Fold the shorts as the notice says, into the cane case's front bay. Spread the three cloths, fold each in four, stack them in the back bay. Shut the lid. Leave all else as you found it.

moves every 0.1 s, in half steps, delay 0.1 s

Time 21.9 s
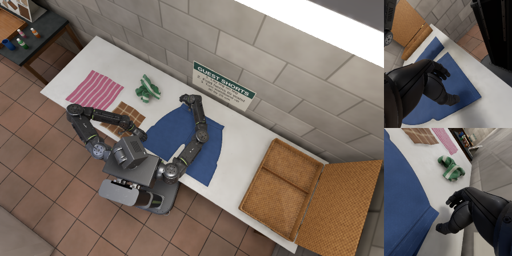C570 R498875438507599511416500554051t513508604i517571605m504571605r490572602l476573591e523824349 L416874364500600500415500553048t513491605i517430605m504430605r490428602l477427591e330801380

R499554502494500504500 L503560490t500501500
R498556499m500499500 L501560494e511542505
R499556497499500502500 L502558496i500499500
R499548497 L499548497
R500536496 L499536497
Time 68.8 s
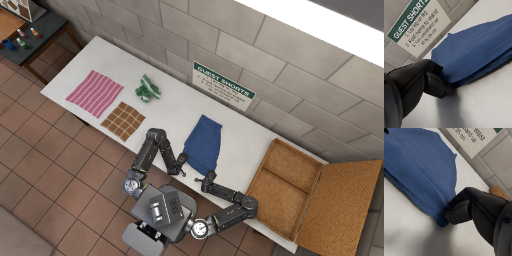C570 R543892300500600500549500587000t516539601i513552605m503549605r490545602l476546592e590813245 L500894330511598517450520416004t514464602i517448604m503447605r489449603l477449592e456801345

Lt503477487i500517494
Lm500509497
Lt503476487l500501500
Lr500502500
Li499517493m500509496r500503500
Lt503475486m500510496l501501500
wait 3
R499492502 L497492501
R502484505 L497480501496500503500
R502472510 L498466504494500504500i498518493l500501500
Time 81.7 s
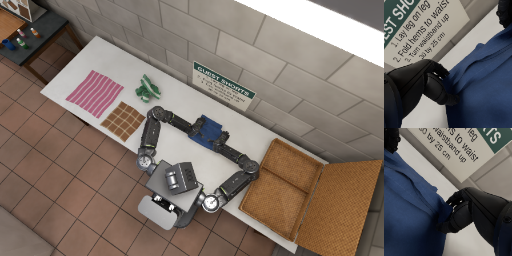C570 R570885371512598518552478583049t513509605i517570605m503570606r489571602l477572592e596808295 L532885396511598519448522417049t513491605i518430605m503430605r489430602l477428591e453804381

R494512490535500479500e490544502 L496512489535502479500
R496510494532500480500e489538504 L496510494532500480500e488560492
R501504503522500487500e490522506 L502504501522500487500
R507502513513500493500 L507502513
R515500528 L515500528504500497500
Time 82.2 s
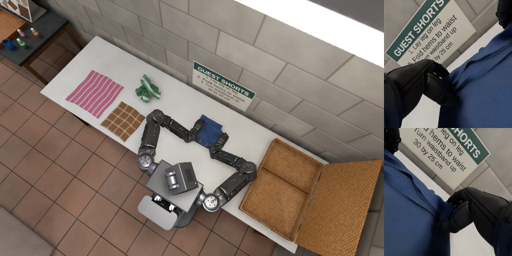C570 R570887372525589539547454575049t513509605i517570605m503570606r489571602l477572592e595816295 L532887395524589539453546425049t513491605i518430605m503430605r489430602l477428591e451816380

R524500537 L522500538
R530498546 L529498546
R531498549e487494516 L531496549e526498497
R530496551 L532498552e529498496
R530498548 L530498548e529498496
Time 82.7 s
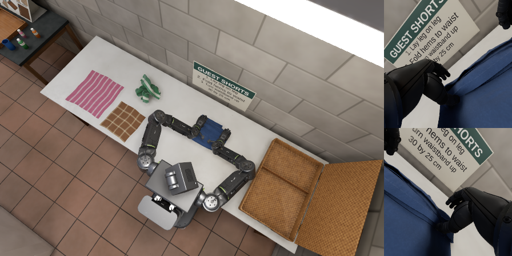C570 R575888381525588540547453575049t513509605i517570605m503570606r489571602l477572592e593817297 L537887404525588540453547425049t513491605i518430605m503430605r489430602l477428591e453817379

R529498546 L529498546e527502495
R526498542 L526496542e527502495
R525498539 L524496541
R525500539 L524498541t500499500
R525500539 L524498541
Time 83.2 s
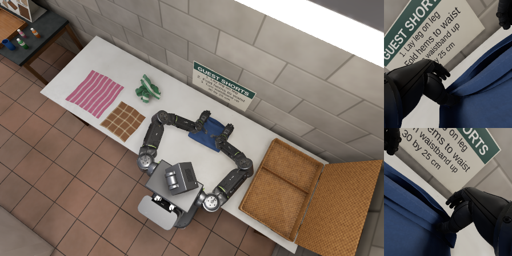C570 R582888391525588540547453575049t513508605i517570605m503570606r489571602l477572592e590817301 L544887415525588540453547425049t513492605i518430605m503430605r489430602l477428591e459816379

R524500541 L525498539
R524500541 L524496541t499498500
R525500539e476506521 L525496539e535506488
R522500531 L520498532e534504490
R515498523 L515498523e527504491
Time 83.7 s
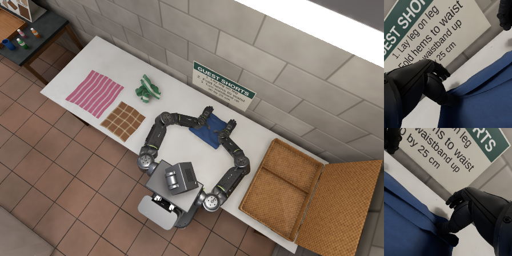C570 R587888400525588539547453575049t513509605i517570605m503570606r489571602l477572592e586819304 L549887424525589539453547425049t513492605i518430605m503430605r489430602l477428591e464818377

R507498513 L507498513t500498500
hold
Lt500497500
L498498499
hold
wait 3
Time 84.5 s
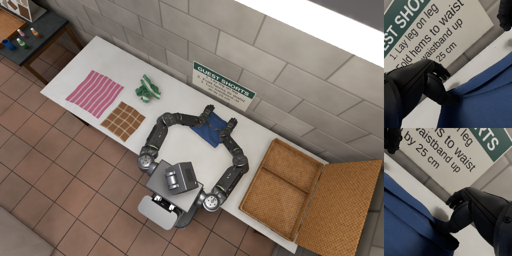C570 R589888402525588540547453575049t513509605i517570605m503570606r489571602l477572592e584819306 L551887426525588540453547425048t513491605i518430605m503430605r489430602l477428591e467818376

L499500502
hold
hold
hold
Lt500499500
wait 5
Lt500499499
hold
hold
Lt500499500
R499488497497500501500 L499490497
R500470500495500502500 L499470497496500503500
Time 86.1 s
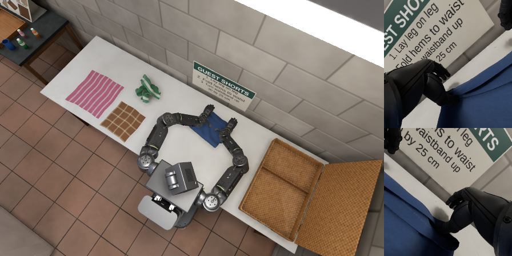C570 R589888402525588540547453575049t513509605i517570605m503570606r489571602l477572592e584819306 L551887426525588540453547425048t513491604i518430605m503430605r489430602l477428591e467818376

R500450500490500506500 L498450499490500506500t500499501
R501438498487500509500 L497438501487500509500
R499434493483500512500 L495436497481500511500
R498438486478500513500e513434497 L488438492478500513500t500501500e497428505
R497442474477500515500e515430492 L480442486477500515500e492428507
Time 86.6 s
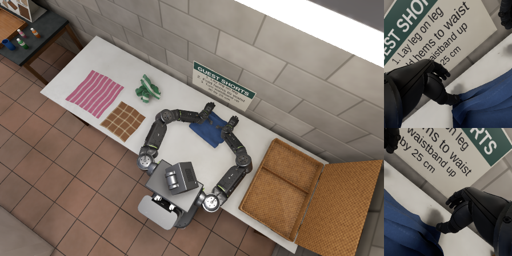C570 R589878402520593532550462578049t513509605i517570605m503570606r489571602l477572592e587811305 L550877426520593532451538421048t513490605i518430605m503430605r489430602l477428591e465810378

R496446462475500514500 L468448479477500515500
R495448446477500515500 L456452471477500515500e462452508
R493454434475500514500 L444458463475500514500
R493458420475500514500 L435462456475500514500
R492464409474500516500e532446449 L424466451474502516500
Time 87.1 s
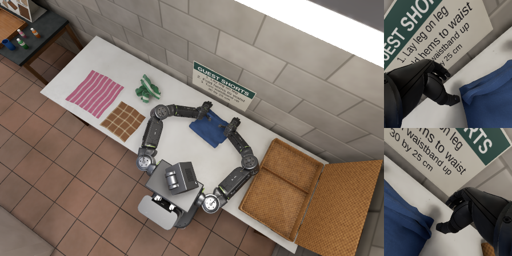C570 R588867391510598515553482583049t513509605i517570605m503570606r489571602l477572592e592796301 L542867421509598515448518416049t513491605i518430605m503430605r489430602l477428591e459796380

R493470398474500516500 L416472445474502516500
R492476386474500516500 L405478439474500516500e423460497
R491482388478500513500 L407484440477500515500e428468496
R492490404481500511500 L419490448482500513500e440476495
R495496430485500508500 L443496463487500509500
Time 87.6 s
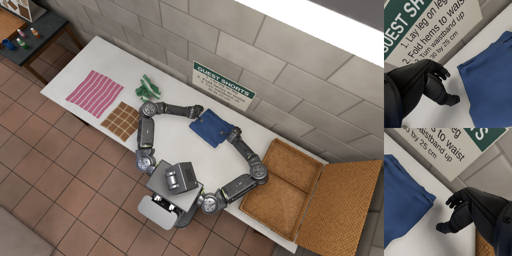C570 R585862369498600498554503584049t513509605i517570605m503570606r489571602l477572592e600786287 L523862408499600497447497416049t513492605i518430605m503430605r489430602l477428591e443787380

R497500461 L468500479
R499500484
hold
hold
hold
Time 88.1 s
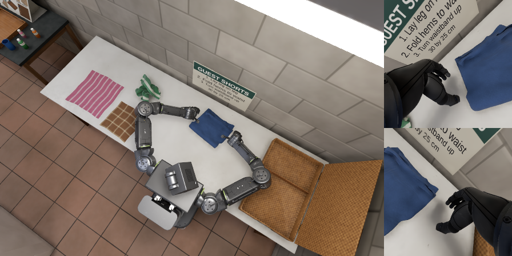C570 R585861362496600492553509584049t513509605i517570605m503570606r489571602l477572592e602784281 L517862405496600493447491416049t513492605i518430605m503430605r489430602l477428591e437786380

R480502495503500499500 L496502489503502499500
R460508491506502496500t500501500i500499500r500499500 L495508479506504496500t500499500
R437516487509504496500 L494516468507506495500
R426522483511504492500m500499500l500499500 L492522462510506494500r500501500l500501500
R421528483511506492500 L493528461511508492500i500501500m500501500
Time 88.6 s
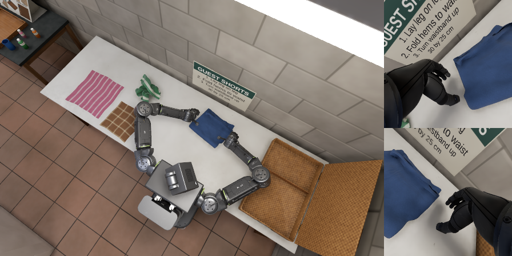C570 R578863361498600496555505584048t513509605i517569605m503570606r489570602l477572592e602785283 L517863401497600496445495417048t513491605i518430605m503430605r489430602l477428591e436787380

R425532485511506492500e480520544 L495532462512508490500i500501500m500500501
R431536486511506492500e476526548 L495536464512508490500t500494500i500503500m500501500
R435540488513504493500t500501500r500499500e473530549 L495538466511508492500t500499500i500501500
R440544490513504493500i500499500 L495542469511508492500
R445546493513504493500m500499500l500499500 L498544472511508492500e498536504
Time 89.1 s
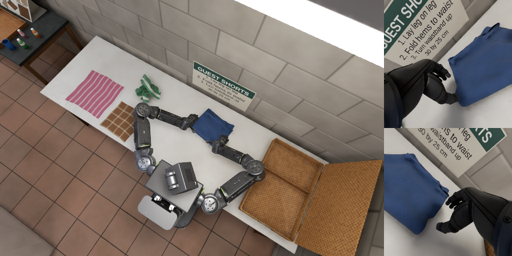C570 R563871359504600504558494581047t513510605i517569605m503569606r489570602l477571592e598790292 L516871394504600505440506420044t513488605i517432605m503431605r489431602l477429591e433793380

R453546495511506492500 L498546477511508492500e501542503
R459548497511506492500 L501548480511508492500r500501500e503542504
R464550500511506492500 L501552485511508492500
R470552505510504494500 L502554487511508492500
R477558506 L502558492
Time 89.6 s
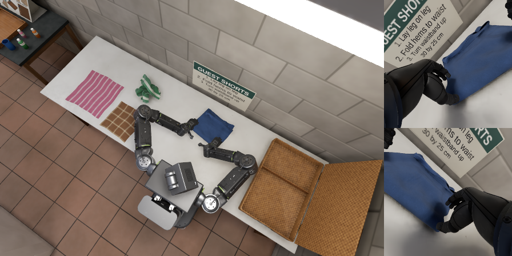C570 R553882359510599512561484578045t513510605i517568605m503568606r489569602l477570592e591800302 L516882391510599512436516425045t513490605i517432605m503431605r489431602l477429591e433802381

R483560507 L504560493e518542500
R487554503 L504554496
R492542503e483530512 L504542497
R496524500e490516506 L499524497
R498510499e493504505 L499510497
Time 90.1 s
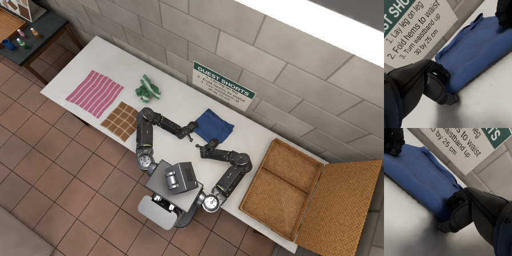C570 R550893360512598514561482577045t513510605i517568605m503568606r489569602l477570592e586810307 L517893390512598514435519426045t512490605i517432605m503431605r489432602l477429591e435811381

Re496502503
Lm500501500
hold
Ri501499500
Rt501498500 Lm500501501
hold
Rt501500501i500498500m500498500r500498500l500499500 Lt501500500i500502500m500502500r500502500l500502500
R503504499503500499500t501504500m500498499r500493500l500494500 L500504500t501496500i500503500r500506500l500506500
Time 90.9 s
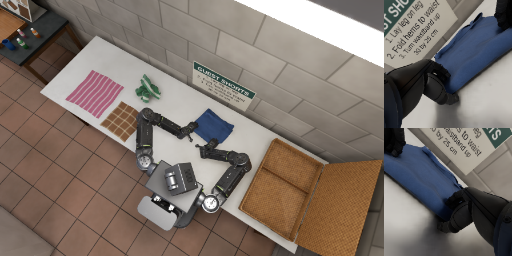C570 R550893360511598514561482577044t512511604i518568605m503568606r489569602l477570592e585810307 L517893390512598514435518426044t512489604i517432605m503432606r489432602l477429591e436811380

R504502502504500497500t501510499i499495499m500497499 L502502501501500498500t501490499i500505499m500503499l500506500
R504504502504500496500t502517497i499491499m500495499 L503502504504500497500t502482497i500509499m500505499
R505502503504500496500t502518497i500490499m500495500r500497500l500497500 L503502504504500496500t501482497i500509499m500505499r500503500l500503500
R502500501504500496500t501513497i500491499m500494499r500496500l500496500 L502498501t501482495i500511498m500507499r500504500l500504500
R503498499504500497500t500505499m500496500r500495500l500495500 L501498498504500496500t501489497m500507499r500505500l500505500
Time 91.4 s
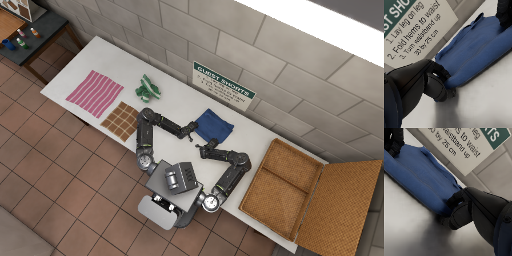C570 R551893361513598516560479577021t514528602i517561605m503562605r489561602l476563592e585811307 L517894391514598515435521427021t514472602i518440605m503437604r489438602l477436591e436812380

R502500501504500497500t499499501m500497500r500495500l500495500 L502498501t500497500i500506499m500505500r500506500l500505500
R504500502504500496500t499497502i500497500r500496500l501496500 L504500502504500496500t499501501i500503500r500505500l500505500
R502500501506500496500m500498500r500497500l501497500 L504500502504500496500t499504502i500501501r500504500
R502500501506500496500t500501500i500497500m500498500r500497500l500497500e491494509 L502500501506500496500m500502500r500504500l500503500
R502500501506500496500e483486516 L502500501506500496500t500503501l500502500
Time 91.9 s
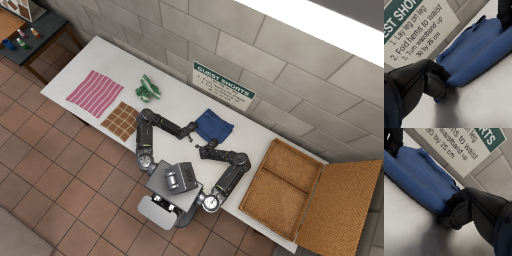C570 R551893362516597519560475576018t513527603i517557605m503557604r489555602l477557592e584811308 L518893391517597518436525427015t513471602i517445605m503442604r489445602l477444592e435813380

R504500502507500495500t500503499i500497499m500498500r500498500l500498500e475478523 L504500502507500495500t500500501i500501500r500503500l500502500
R504500502507500495500t500507498i500495499m500497500r500498500e472476524 L503502504507500495500t500498500i500502500m500502501l500502500
R501500503507500495500t500509498i500494499m500497500l500499500e466474528 L501502503508500493500t500495499i500503499m500502500
R502502501508500493500t501516495i500491498m500495499l500499500e457470532 L502502501508500493500t501489496i500506498m500504499r500502500l500502500
R502500501508500493500t502518493i500489497m500494498r500499500l500498500e449470535 L502500501509498491500t501487495i500508498m500505499r500503500
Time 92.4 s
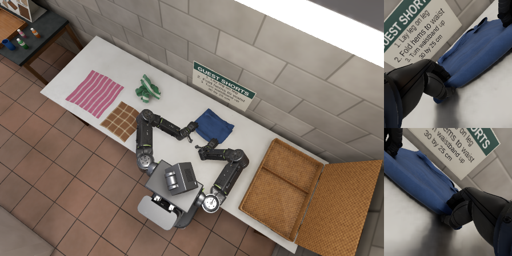C570 R552893363519595525559469575011t514531602i517554604m503554605r489552602l477554592e580807312 L518893392520595524437531429012t514471603i517447604m503445605r489447602l477446592e434816380

R504500502509500491500t502518492i500488496m501493498r500498500l500498500e450472533 L504500502510500489500t501485494i500509498m500505499
R504500502508500493500t502519491i499487496m501493498r500498500l500498500e453478528 L502500501512500490500t501483493i500510497m500505499l500501500
R504500502t502521489i499485495m501492497r500498500l500498500 L502500501508500493500t502477489i499513495m500507497l500502500
R503502504504500497500t502521489i499484495m500491497r500498500 Lt502477488i499514494m500507497r500502499
Rt502521489i500483494r500498500l500498500 Lt502477487i499515494m501508497r500503499l500502500
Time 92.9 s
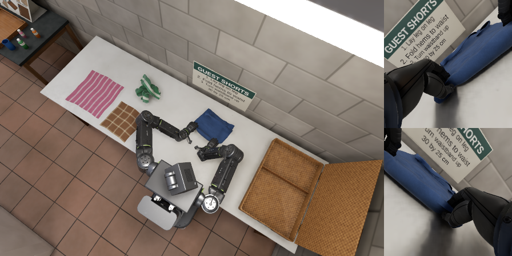C570 R552893363524592530557462573005t515536601i517553605m504553605r489550602l477551592e570801318 L519893393526592530439540431004t514465602i517449604m503448604r489449603l477449592e433819379

Rr500498500
R503502499t502522488i499482493m500490496r500498500l500498500 Li500516494
Rr500498500 Lt502477487m500508497r501503500l500501500
Rr500498500
Lm500509497
Lt502476487i498517494r500503499l501501500
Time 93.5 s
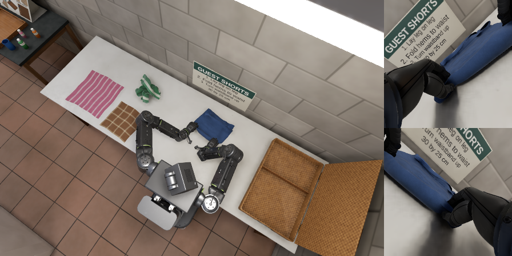C570 R553893364524592531557461572004t515536601i517553605m503552605r489548603l476548592e570801319 L519893393527592530440540431003t515465602i519449605m504449605r489451603l477451592e433819379

hold
Li498517493r500503499
Lt502475486m500509496r500504499l500501500
hold
Li498517493
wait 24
R502492501 L503490499
R504480502 L502478501
R504464502 L504462502
R504452502t502522488i500481493r500498500 L502450501l500501500e496470504
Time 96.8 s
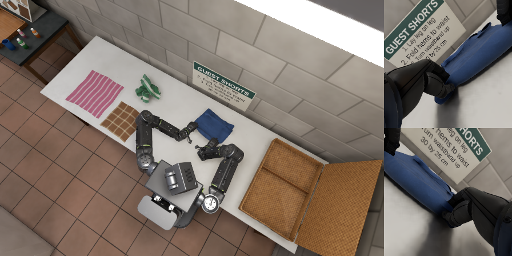C570 R553891364524592531557461573003t515537601i517553605m503551605r489548603l476548592e570800318 L519891393526592530439540431003t515465602i517449605m503450605r489453603l477453591e433818379

R503444504m501491497l500499500 L503442499500498500500t502475486i500518492e495462506
R503442504500498500500e522458482 L501442498e496460504
R504442504499496502500e532466476 L499442497499496502500
R504442504499494502500t502523487m501490496e542474470 L499442497499494502500i496517493
R505442503499494502500e543478468 L500442496499494502500
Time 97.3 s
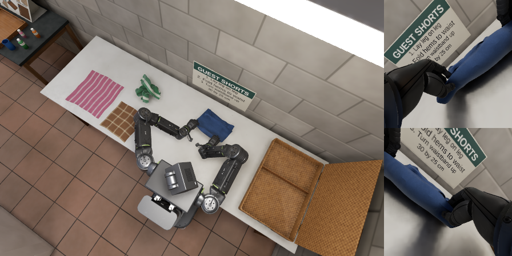C570 R554879366523592530556462574003t515537601i517553605m503551605r489547603l476548592e574792315 L519879393526592530441539430002t517465602i521450605m503450605r489453603l477454591e431811380

R505442503500494500500e544482466 L498442495500492500500
R505442503500494500500i500480492r500499499l500499500e533474470 L498442495500494500500i499519492m501509497
R504442504500494500500e519464476 L496442494499492502500t502475486
R504442504499494502500e503448481 L496442494499494502500
R505442503499494502500t500524487r500498500e502444479 L495442493499492502500r500502500
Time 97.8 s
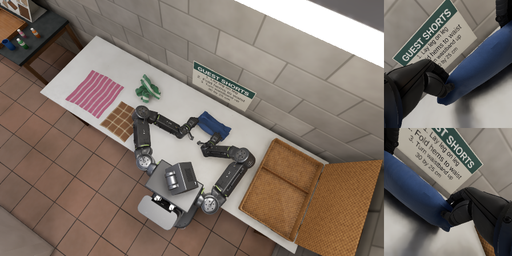C570 R555867367522593531553462576003t518536602i522552605m504551606r489546602l476547592e582786309 L519867393523592531444539427002t515464602i516449605m504451605r489453602l477454591e429804380

R505442503499494502500e503448477 L494442490m500509496r500503500l500501500
R504444502 L494444490500494500500t502474486
R504452502500496500500 L496452491500494500500
R502464501500496500500t499525486 L497464492
R503478499 L498480495t502474485i500520492
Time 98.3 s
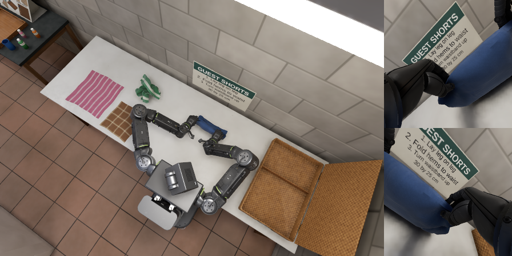C570 R556856368520593531550463578003t518536602i523552605m504551606r489545603l476547592e583775304 L518856391522593531447538424002t515464603i516448605m503451605r489455603l477454591e428797380

hold
R501496498m500489495
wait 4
L500496496
hold
hold
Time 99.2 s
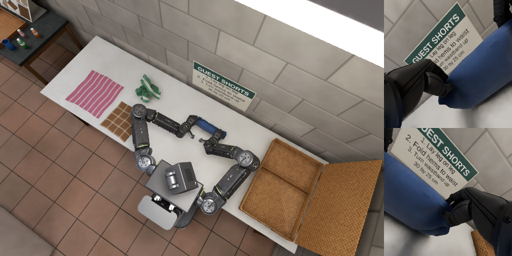C570 R556854368520593531549463579003t518536602i523552605m504550606r489545603l476547592e583773302 L518854391521593531448538424001t516464603i513449605m503451605r489455603l477455591e427796380

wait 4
R499492497e499494502 L501492498e504494502
R499482497e499482502 L501482498e504482502
R499468497e500468500 L499468497e504468502
R500454496e501458498 L500454496e502456501
R500442496e502448496 L500440496e500448500
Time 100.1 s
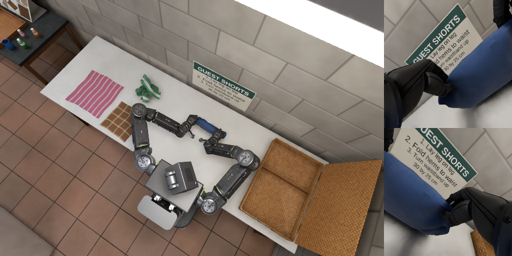C570 R556852368519593531549464579003t518536602i523552605m504550606r489545603l476547592e583771302 L518852391521593531448538424001t516464603i513449605m503451605r489455603l477455591e428794380

R501432498e503440495 L500432496e498442499
R501434498e502440496 L499434497e498442499
R499440497e501444498 L499440497e500444500
R499444497e500448500 L499444497e502448501
R499446497e500448500 L499446497e502448501
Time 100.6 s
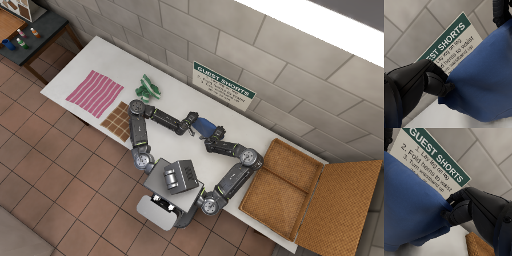C570 R556838368520593531549463579003t518536602i523552605m504550606r489545603l476547592e583758301 L518838391521593531448538424001t516464603i513449605m503451605r489455603l477455591e427781379

R499448497e500450500 L499448497e502450501
R500452496e499454502 L499452497e502452501
R500452496e502454501 L501450498e502452501
R499448497e502452501 L501448498e504450502
R499444497e500448500 L499444497e502448501
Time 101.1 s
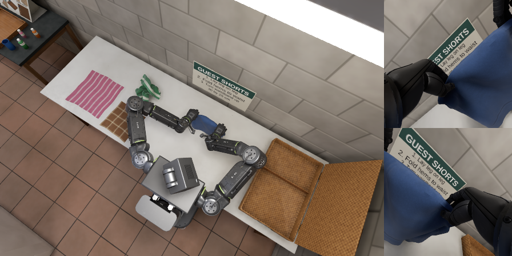C570 R556828368520593531549463579003t518536602i523552605m504550606r489545603l476547592e583747302 L518828391521593531448538424001t516464603i513449605m503451605r489455603l477455591e427771379

R499446497e500450500 L500446496e502448501
R499448497e500452500 L500448496e502450501
R499452497e502454501 L500450496e502452501
R502450496e502452501 L499448497e502452501
R502452496e501452503 L499452497e502450501
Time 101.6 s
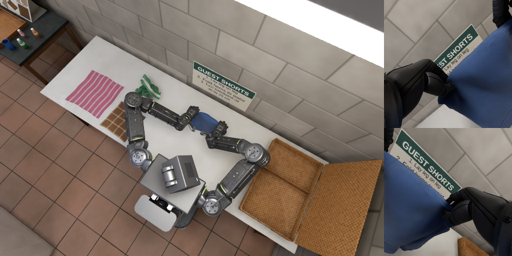C570 R556816368520593531549464579003t518536602i523552605m504550606r489545603l476547592e583736302 L518817391521593531448538424001t516464603i513449605m503451605r489455603l477455591e427759379

R500458496e499456506 L499460497e505454503
R499472497e500470504 L499474497
hold
hold
hold
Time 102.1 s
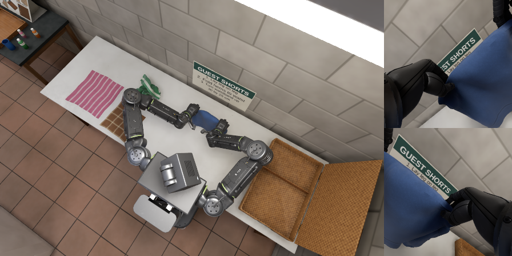C570 R556809368519593531549464579003t518536602i523552605m504550606r489545603l476547592e583728302 L518809391521593531448538424001t516464603i513449605m503451605r489455603l477455591e428751380

hold
hold
L500496496
hold
hold
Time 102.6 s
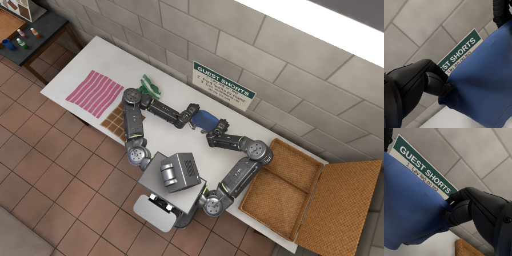C570 R556809368519593531549464579003t518536602i523552605m504550606r489545603l476547592e583728302 L518809391521593531448538424001t516464603i513449605m503451605r489455603l477455591e427751380

hold
hold
hold
hold
hold
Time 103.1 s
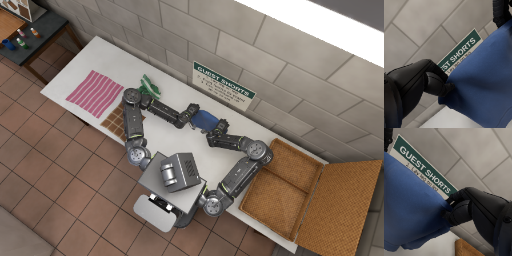C570 R556809368519593531549464579003t518536602i523552605m504550606r489545603l476547592e583728302 L518809391521593531448538424001t516464603i513449605m503451605r489455603l477455591e428751380

hold
hold
hold
hold
hold
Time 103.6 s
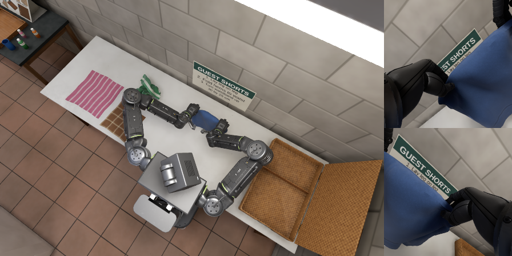C570 R556809368520593531549464579003t518536602i523552605m504550606r489545603l476547592e583728302 L518809391521593531448538424001t516464603i513449605m503451605r489455603l477455591e428751380

hold
hold
hold
hold
hold
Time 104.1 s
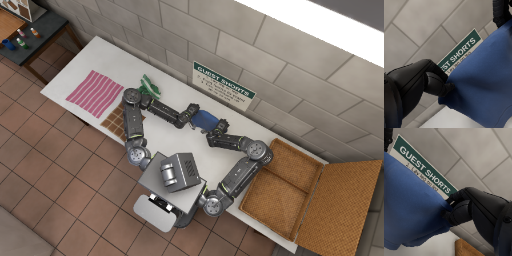C570 R556809368520593531549464579003t518536602i523552605m504550606r489545603l476547592e583728302 L518809391521593531448538424001t516464603i513449605m503451605r489455603l477455591e428751380

hold
hold
hold
hold
hold
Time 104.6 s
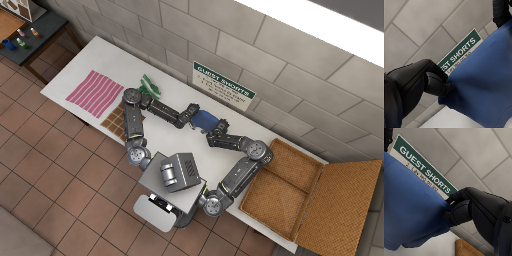C570 R556809368520593531549464579003t518536602i523552605m504550606r489545603l476547592e583728302 L518809391521593531448538424001t516464603i513449605m503451605r489455603l477455591e428751380

hold
hold
hold
hold
hold
hold
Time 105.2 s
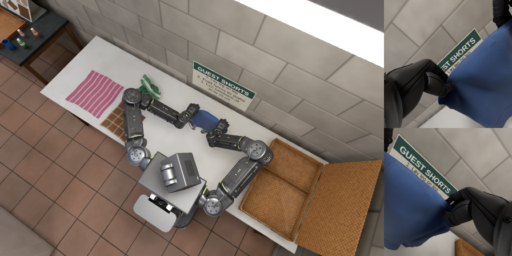C570 R556809368520593531549464579003t518536602i523552605m504550606r489545603l476547592e583728302 L518809391521593531448538424001t516464603i513449605m503451605r489455603l477455591e428751380

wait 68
R500490496e500494500 L499490497e502492501
R500476496e500480500 L499476497e502478501
R500460496e500464500 L499460497e502462501
R499454497e499456502 L500454496e504456502
R499458497e499462502 L500458496e504460502
